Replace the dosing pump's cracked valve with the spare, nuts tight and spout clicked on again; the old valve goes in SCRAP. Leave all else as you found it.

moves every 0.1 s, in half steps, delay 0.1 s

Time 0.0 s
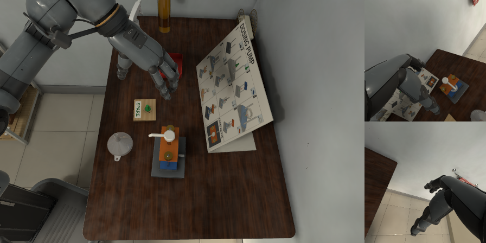C563 R470616225500600501594500466096t517487622i529606624m506607625r482607621e402596161 L484611331500600500406500535096t517513622i529394623m506393625r482393621e411623383

hold
L496500488
L488500470
L479500445
L471498425
L466498412
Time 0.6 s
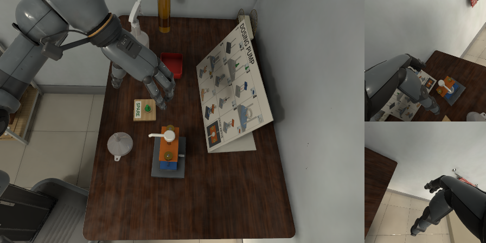C563 R470616225500600501594500466096t517487622i529606624m506607625r482607621e402596161 L480611321500600500406500535096t517513622i529394623m506393625r482393621e412620382

L465498405
L464500404
L464500404
L466498407
L467498413
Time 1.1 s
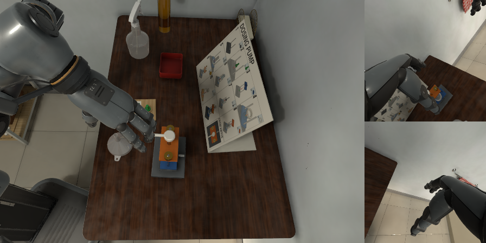C563 R470616225500600501594500466096t517487622i529606624m506607625r482607621e402596161 L470611293500600501406500535096t517513622i529394623m506393625r482393621e415604377

L474500430
L482500450
L490500473
L495500491
hold
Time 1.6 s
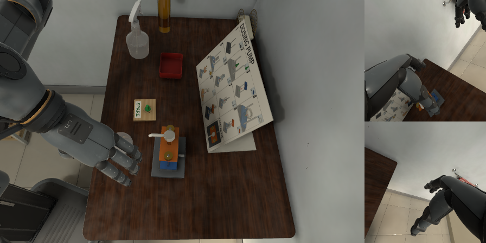C563 R470616225500600501594500466096t517487622i529606624m506607625r482607621e402596161 L466611284500600500406500535096t517513622i529394623m506393625r482393621e415595373

L500498500
hold
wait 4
B500500501
B500500508
B500500520
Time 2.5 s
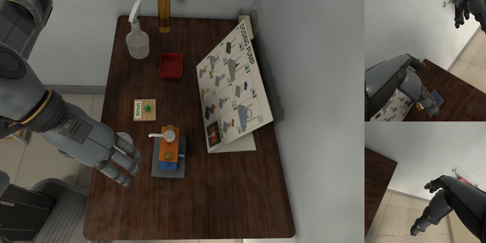C563 R470616225500600501594500466096t517487622i529606624m506607625r482607621e402596161 L466611284500600500406500535096t517513622i529394623m506393625r482393621e414595373

L499500503 B500500535
R500500504 B500500548
L500500504500498500500 B500500558
R500498504 L499500503 B500500565
B500500571
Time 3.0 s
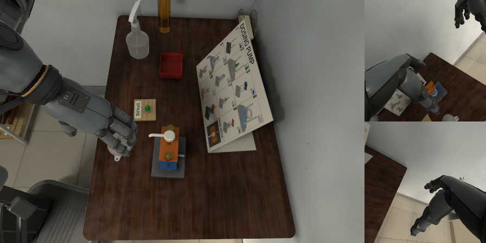C563 R475616245500600501598500481096t517487622i529606624m506607625r482607621e421596172 L462611302500600500402500519096t517513622i529394623m506393625r482393621e394595383

L498500501 B500500575
B500500577
B500500576
B500500573
B500500566
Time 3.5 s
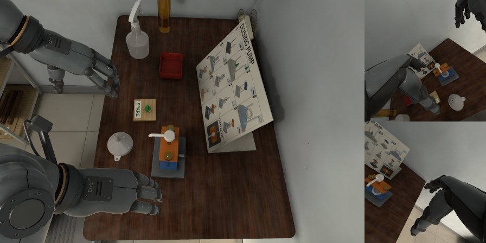C563 R477616280500600500600500509096t517487622i529606624m506607625r482607621e444596195 L448611332500600500400500492096t517513622i529394623m506393625r482393621e361595390

B500500557
B500500546
R501500497 L501498497 B500500535
B500500522
L503500496
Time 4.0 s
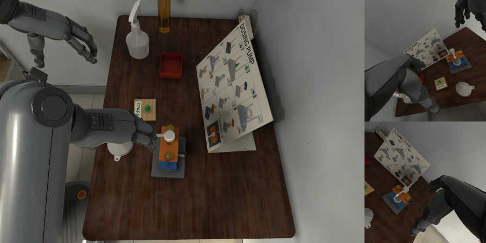C563 R472616303500600500596500527096t517487622i529606624m506607625r482607621e455596211 L435611348500600500404500474096t517513622i529394623m506393625r482393621e341595390

R502500495 L503500496
hold
hold
hold
hold
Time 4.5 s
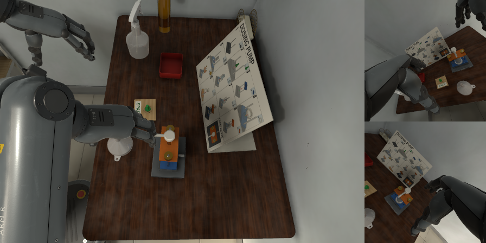C563 R473616303499600501596500527096t517487622i529606624m506607625r482607621e455596210 L435611348500600500404500473096t517513622i529394623m506393625r482393621e341595390

hold
hold
hold
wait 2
R505500479 Lt500495501i499505501m500506500r501506500
R511500453 Lt500489502i499511501m500511500r501511500
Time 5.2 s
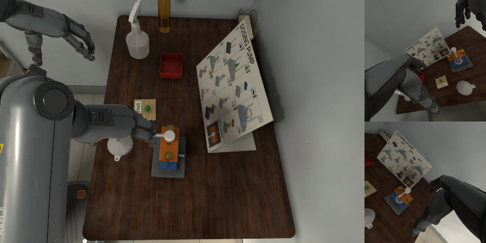C563 R473616302500600500596500527096t517487622i529606624m506607625r482607621e455597209 L435611348500600500404500473096t517513622i529394624m506393625r482393621e341595390

R518500429 Li499511501m500512500r501512500
R520500419 Lt500489500i499512500m500512500r501512500
R517500431 Lt500489500i499512500m500512500r501512500
R512500455 Lt500489500i499512500m500512500r501512500
R505500479 Lt500495500i500505500m500505500r500505500
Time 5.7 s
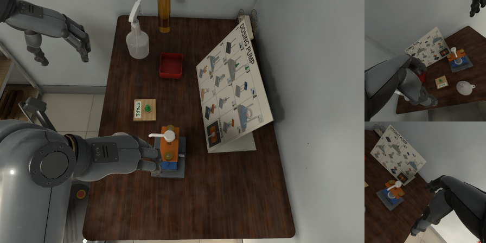C563 R477616285500600501596500527096t517487622i529606623m506607625r482607621e451599193 L435610348500600500404500473067t517496624i527413625m506412625r484412621e341595390

Lt500495500i500504500m500505500r500504500
Lr500502500
Lt500496500
R502500499 Lt500491500i500506500m500503500
L499498503t500498500i500501500m500501500
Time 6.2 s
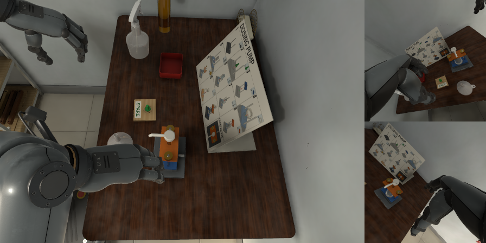C563 R478616283500600501596500527096t517487622i529606623m506607625r482607621e450599192 L435611348500600500404500473054t517489624i527419625m506418625r484418621e341595390

L502494512497500499500i500499500
L505490527494502497500m500499500
L508488539493502495500
L510486552490504494500
L512488560487506493500e502548520
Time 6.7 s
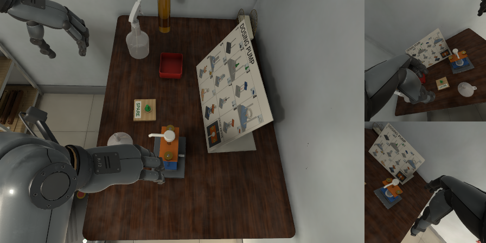C563 R478616283500600501596500527096t517487622i529606623m506607625r482607621e450600192 L436608354503600496403501474052t517487624i527419625m506419625r484418621e340600392

L516492567486510491500e508560523
L524498569485514490500e517564523
L533512569484516491500e525566521
L541522560484520491500e540570519
R500500500 L553534548485526492500e554572516
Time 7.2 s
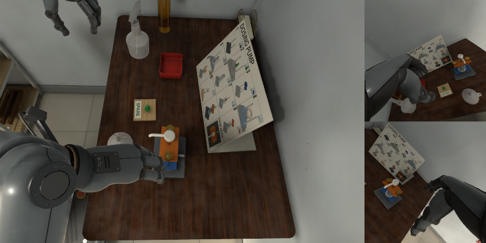C563 R478616283500600501596500527096t517487622i529606623m506607625r482607621e450600192 L443608371509598481401506486052t517487624i527419625m506419625r484418621e345617398

L566546530487532493500e572570511
L580556505490536494500e586566503
L591560478494540494500e597558495
L599560451499544494500e606542486
L600558428503546494500e610530477
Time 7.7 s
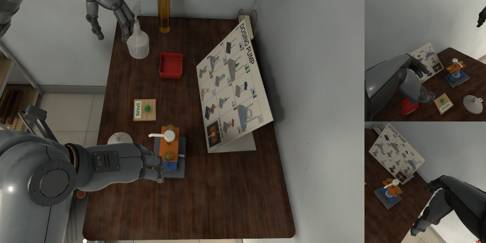C563 R478616284500600500596500527096t517487622i529606623m506607625r482607621e450600192 L467623370504595469404512523053t517488624i527419625m506419625r484418621e369633398

L598554408508546493500e608516469
L589550395514546492500e603504463
L577542386517546493500e597494457
L565536385519544494500e588488452
L555532391521540493500e576482452
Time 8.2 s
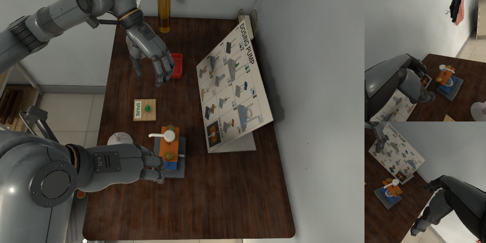C563 R478616283500600500596500527096t517487622i529606623m506607625r482607621e450599192 L487634345497598479421511561053t517488624i527419625m506419625r484418621e397634387

L543528404521536493500e564480454
L531522419519530492500e552478461
L522516436515524494500e537480468
L515510451512518496500e529484473
L508506468508512498500e517492482
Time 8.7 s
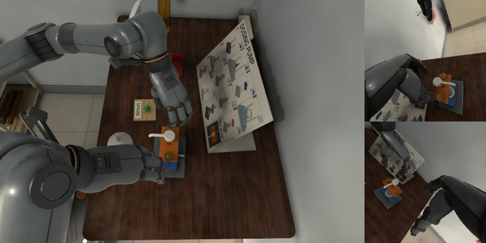C563 R478616283500600500596500527096t517487622i529606623m506607625r482607621e450600192 L497641323499600497443502582053t517488624i527419625m506419625r484418621e411628377

L504504486
hold
L499500503499500498500
hold
hold
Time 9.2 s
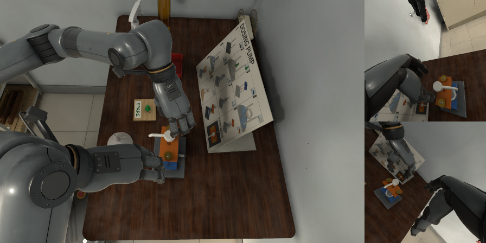C563 R478616284500600500596500527096t517487622i529606623m506607625r482607621e450600192 L498642320500600500447500585053t517488624i527419625m506419625r484418621e412628376

L500516500
L500532500
L500536500502500499500
L500530500
L498516501
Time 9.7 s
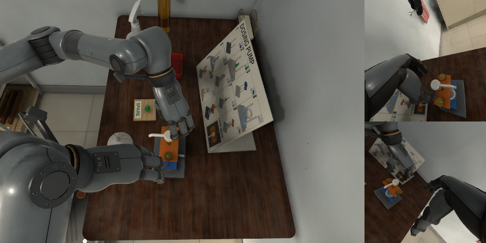C563 R478616284500600501596500527096t517487622i529606623m506607625r482607621e450600192 L498647320501600500447500585053t517488624i527419625m506419625r484418621e411631377

hold
hold
hold
L501512493
L501526488
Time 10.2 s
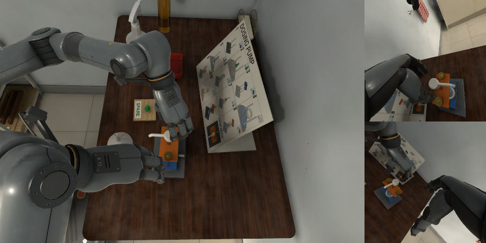C563 R478616283500600501596500527096t517487622i529606623m506607625r482607621e450600192 L498650320501600500446500584053t517488624i527419625m506419625r484418621e410632377

L501538488501502502500
L500540491t500497500i500503500m500503500r500503500
L500536496t500491500i499508500m500508500r501508500
L499526498t500488500i499512500m500512500r501512500
Lt500489500i499512500m500512500r501512500
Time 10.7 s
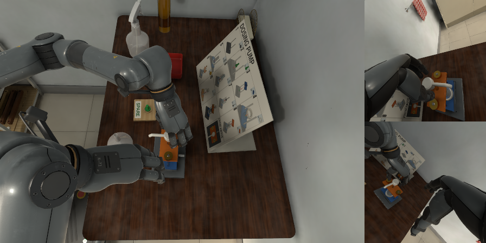C563 R478616283500600501596500527096t517487622i529606623m506607625r482607621e450600192 L498659318500600501447500585039t517481624i526426625m506425625r485425621e410636377

L500504500t500490500i499513500m500512500r501512500
L500500500t500490500i499506500m500505500r500505500
Lt500494498i500504499m500501499r500505500
Lt502479493i499510496m500504497
Lt504467486i499519492m500510495
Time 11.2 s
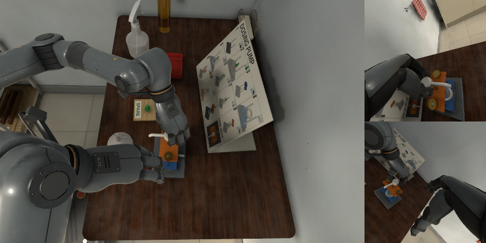C563 R478616283500600501596500527096t517487622i529606623m506607625r482607621e450600192 L498659318500600501447500585027t517475624i525432625m506431625r486436621e410637377

Lt505464485i498521492m500512496
Lt505464485i498523492m500514495r500502500
Lt505465486
Lr500502500
L500496500
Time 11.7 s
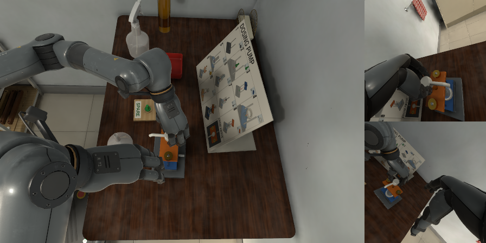C563 R478616283500600501596500527096t517487622i529606623m506607625r482607621e450600192 L498659318500600500447500585025t516473623i525432625m506431625r486439621e410637377

L500478500
L499460498
L499456498
L499462498
L500468500
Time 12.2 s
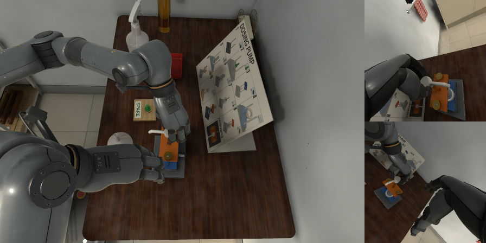C563 R478616284500600500596500527096t517487622i529606623m506607625r482607621e450600192 L498652318499600501447499585025t516473623i525432625m506431625r486439621e411633376

L499462498
L496464497
hold
hold
L504506503
